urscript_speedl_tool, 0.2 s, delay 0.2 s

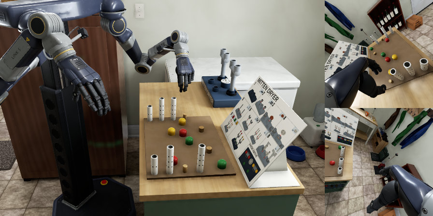R -201 386 732, 0 100 0, 86 0 -52, 96, tips 15 -12 123, 21 106 124, 4 106 125, -13 107 122, -28 104 102. L 95 579 1270, 1 100 0, -20 0 98, 40, tips 15 -19 124, 23 -75 125, 6 -74 126, -10 -40 66, -21 -39 59. Base. Camera 756, 0 48 88, 100 -1 0

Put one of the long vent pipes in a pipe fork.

speedl(in_tool([0.000, 0.000, 0.000, 0.00, 0.00, 0.00]), a=5) # right
rq_move(0) # right
set_thumb([0.000, 0.000, 0.000]) # right
set_index([0.000, 0.000, 0.000]) # right
set_middle([0.000, 0.000, 0.000]) # right
set_ring([0.000, 0.000, 0.000]) # right
set_little([0.000, 0.000, 0.000]) # right
speedl(in_tool([0.043, -0.022, 0.019, -0.01, -0.01, 0.10]), a=5) # left
rq_move(148) # left
set_thumb([0.000, 0.000, 0.000]) # left
set_index([0.000, 0.000, 0.000]) # left
set_middle([0.000, 0.000, 0.000]) # left
set_ring([0.000, 0.000, 0.000]) # left
set_little([0.000, 0.000, 0.000]) # left
set_base([0.000, 0.000, 0.00])
